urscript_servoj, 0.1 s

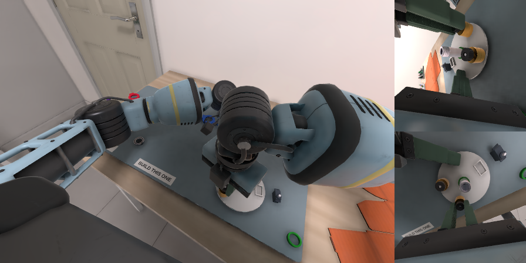R joints 120 9 -84 109 -91 96 124, 389 30 56, 0 0 -100, -40 -92 0, 19. L joints 104 19 -76 75 126 -85 6, 473 -15 33, -58 -58 -56, 40 39 -83, 0. Torso joints 313. Base. Head 22 47. Camera 217 30 413, 63 26 -73, 38 -93 0
servoj([2.0994, 0.1609, -1.4679, 1.9093, -1.5866, 1.6766, 2.1560]) # right
rq_move(212) # right
servoj([1.8161, 0.3394, -1.3222, 1.3123, 2.1986, -1.4794, 0.1118]) # left
rq_move(255) # left
set_torso([0.313])
set_base([0.000, 0.000, 0.0000])
set_head([0.3856, 0.8211])

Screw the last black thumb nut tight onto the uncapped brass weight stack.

servoj([2.1066, 0.1605, -1.4738, 1.9055, -1.5819, 1.6697, 2.6506]) # right
rq_move(235) # right
servoj([1.8154, 0.3388, -1.3237, 1.3116, 2.1956, -1.4777, 0.1111]) # left
rq_move(254) # left
set_base([0.000, 0.000, -0.0001])
set_head([0.3831, 0.8215])
